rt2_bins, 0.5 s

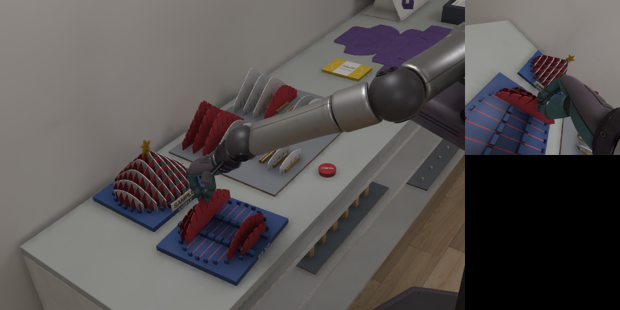R 356 593 113, 10 -3 -99, 90 43 8, 0, tips 15 39 125, 24 52 126, 6 52 126, -10 41 61, -22 40 55. Base. Camera -657 1034 997, 73 -38 -57, -51 -86 -7

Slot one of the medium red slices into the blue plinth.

0 125 133 123 128 126 128 255 128 128 128 128 128 128 128 128 128 128 128 128 128 128 128 128 128 128
